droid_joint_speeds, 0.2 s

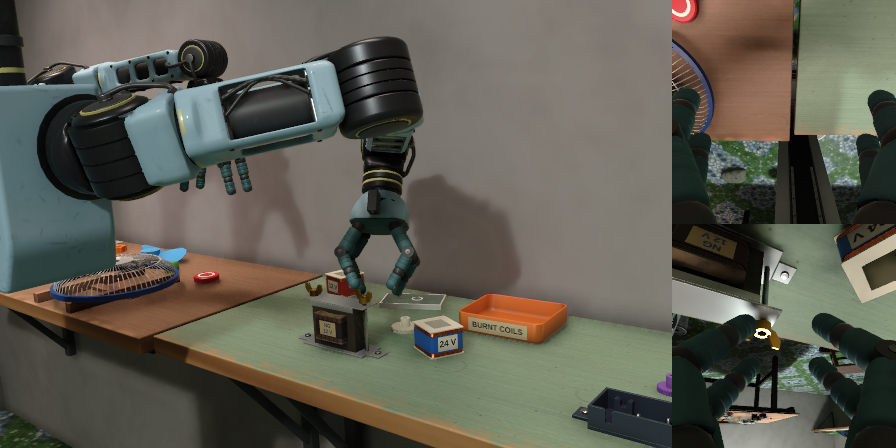R joints 108 51 -118 96 107 -102 106, 404 -308 103, -44 -20 -88, 42 -91 0, 37, tips 18 -26 131, 19 27 131, -19 27 131, -19 -27 131. L joints 108 31 -90 100 -73 97 -20, 441 80 226, 0 0 -100, 0 -100 0, 112, tips 19 66 131, 19 -66 131, -19 -66 131, -19 66 131. Torso joints 640. Base. Camera -332 -894 367, 73 65 -18, 65 -75 -6

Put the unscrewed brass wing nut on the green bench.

[0.13, 0.30, -0.11, 0.40, -0.05, 0.01, 0.10, 0.66, 0.005, -0.003, -0.001, 0.000, 0.000, 0.000, 0.000, 0.000, 0.000, 0.000, 0.000, 0.000, -0.01, 0.00, 0.00, -0.01, 0.00, 0.00, -0.01, 0.00, 0.000, 0.000, 0.000, 0.000, 0.000, 0.000, 0.000, 0.000, 0.000, 0.000, 0.000, 0.000, 0.002, 0.000, 0.000, 0.00]
